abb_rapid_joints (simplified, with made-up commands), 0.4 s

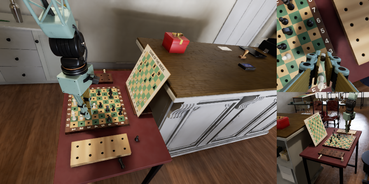R joints 36 29 130 -23 21 105, 465 -375 104, -7 -13 -99, -87 49 0, 11. Torso joints 109. Base. Camera 3 -395 662, 69 -32 -65, -27 -94 19
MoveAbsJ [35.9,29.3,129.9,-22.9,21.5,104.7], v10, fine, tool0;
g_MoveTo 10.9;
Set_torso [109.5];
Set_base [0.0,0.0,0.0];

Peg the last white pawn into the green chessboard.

MoveAbsJ [35.9,32.7,130.9,-28.5,17.4,110.5], v100, fine, tool0;
g_MoveTo 7.6;
Set_base [0.1,0.0,0.0];
